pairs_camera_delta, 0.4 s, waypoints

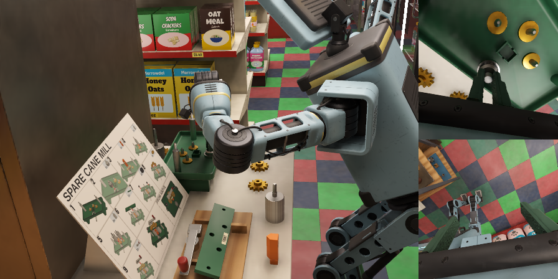R 387 -402 1786, 7 90 44, 42 -42 80, 110. L 5 20 1465, 6 90 43, -34 -39 86, 14. Base. Camera 741, -7 -90 -44

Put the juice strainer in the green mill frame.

R: position x=+0 y=+0 z=+0 | L: rotation rx=-0.1 ry=+0.0 rz=-0.1 grip=+11 | base forward=+0 left=+0 turn_left=+0.0
